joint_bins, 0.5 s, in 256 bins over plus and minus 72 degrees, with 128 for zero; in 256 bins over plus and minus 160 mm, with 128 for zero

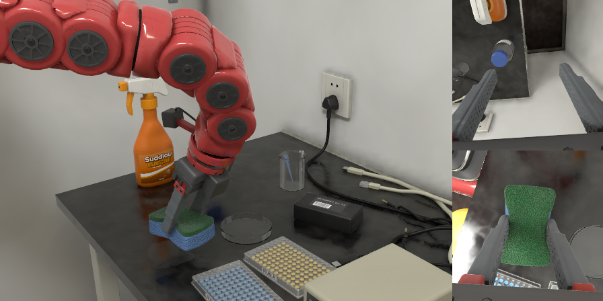R joints 78 24 -27 -1 9 -31 53, 520 -345 64, -11 47 -88, 98 21 -1, 45. L joints -5 37 -6 1 4 -37 18, 700 18 361, 0 0 -100, 0 100 0, 80. Torso joints 763. Camera 158 -1050 501, 50 78 -38, 83 -55 -4

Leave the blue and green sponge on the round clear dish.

134 127 124 127 134 140 186 136 127 128 128 128 128 128 128 255 128
